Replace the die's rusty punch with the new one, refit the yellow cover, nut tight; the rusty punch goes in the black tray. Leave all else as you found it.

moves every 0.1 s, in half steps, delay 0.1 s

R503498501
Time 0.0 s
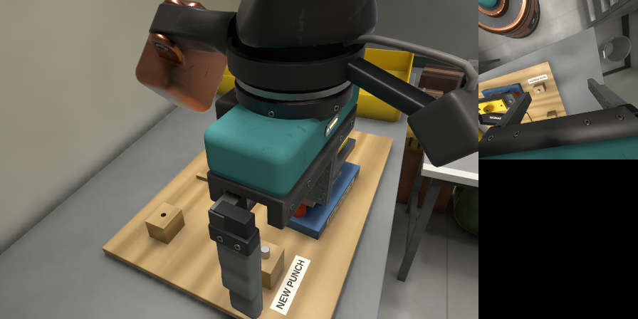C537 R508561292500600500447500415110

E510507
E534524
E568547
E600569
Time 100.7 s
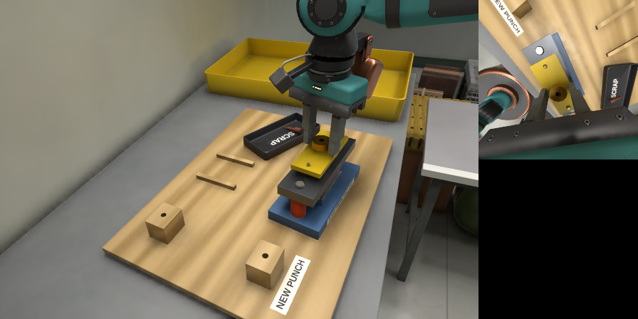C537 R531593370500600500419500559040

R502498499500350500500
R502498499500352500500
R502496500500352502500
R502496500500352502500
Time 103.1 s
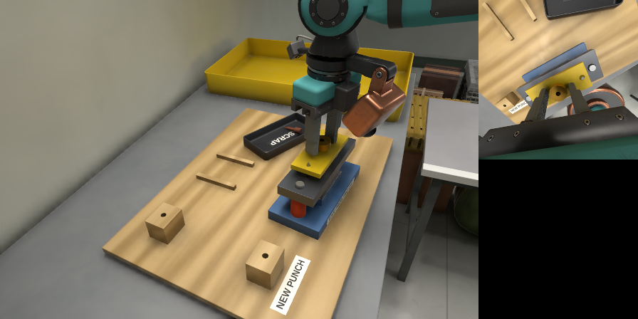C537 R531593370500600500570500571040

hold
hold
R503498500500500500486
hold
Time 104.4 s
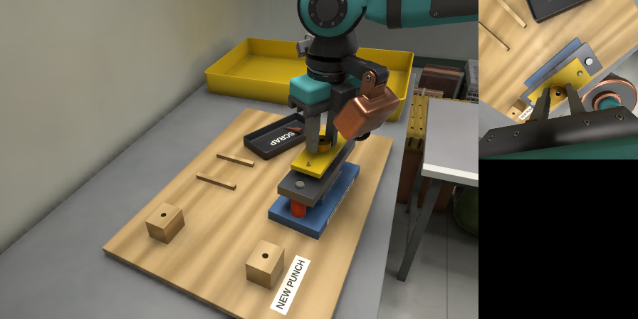C537 R531593370500600500594500534030

R501498498500646500500
R502498498500648500500
R502498500500650500500
R502498500500650500500
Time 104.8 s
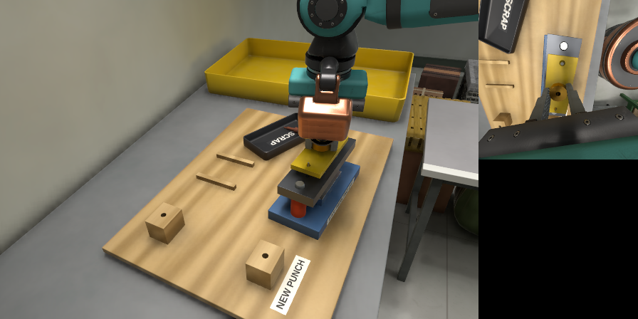C537 R531593370500600500591500459030

R502498499500650500500
R502498499500648500500
R501498499500648500500
R501498498500648500500
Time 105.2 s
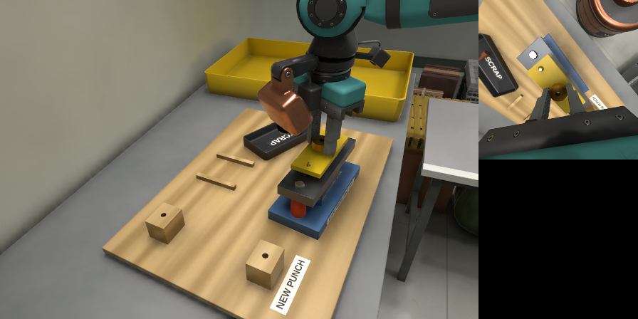C537 R531593370500600500535500406030

R503498499500650500500
R502498498500650500500
R502498498500650500500
R502498500500650500500
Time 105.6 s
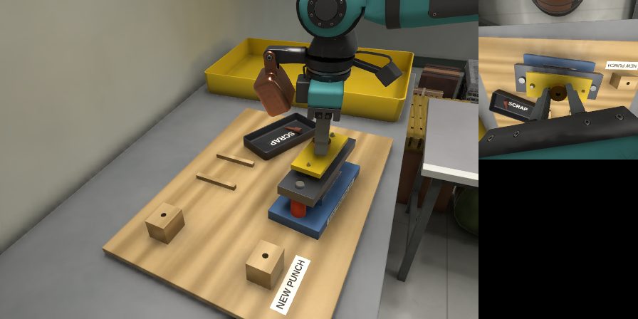C537 R531593370500600500458500409030

R502498499500650500500
R502498499500650500500
R501498499500648500500
R501498498500648500500
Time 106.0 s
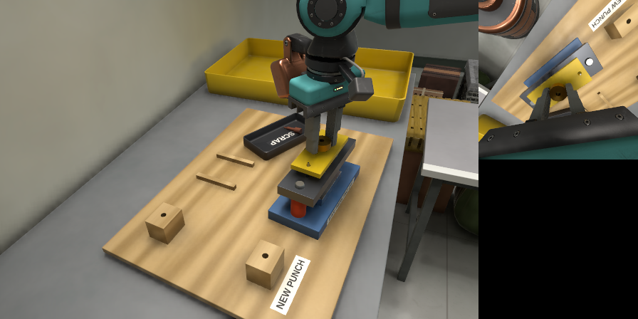C537 R531593370500600500406500467030

R501498498500648500500
R502498498500650500500
R502498498500650500500
R502498500500650500500
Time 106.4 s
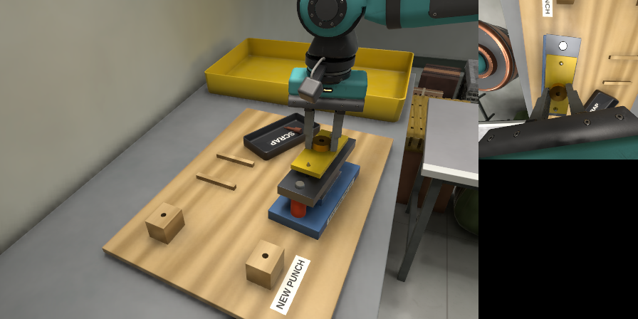C537 R531593370500600500410500543030

R502498499500650500500
R502498499500650500500
R501498499500650500500
R501498498500648500500
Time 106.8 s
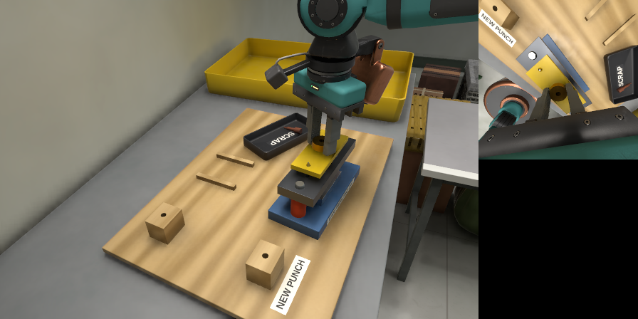C537 R531593370500600500468500595030

R501498498500622500500
R500498498500578500500
R502498498500540500500
hold
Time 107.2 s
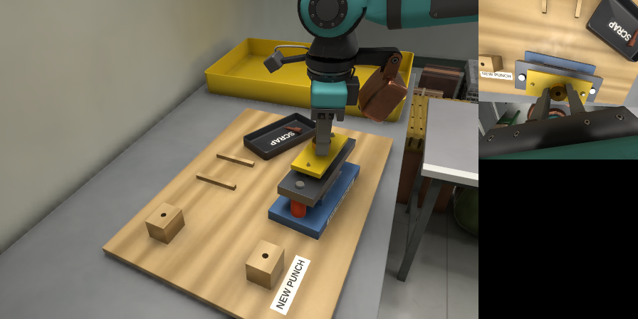C537 R531593370500600500519500598030

hold
hold
hold
R502498500500498500510
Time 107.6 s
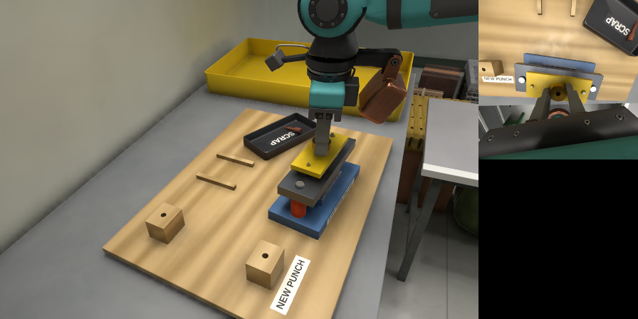C537 R531593370500600500522500598030

hold
hold
R502498500500484500500
R502498500500460500500
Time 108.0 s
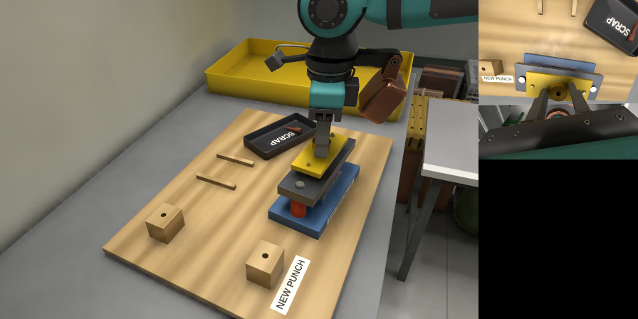C537 R531593370500600500520500598040

R502498500500426500500
R502498500500394500500
R502498498500372500500
R502498498500360500500
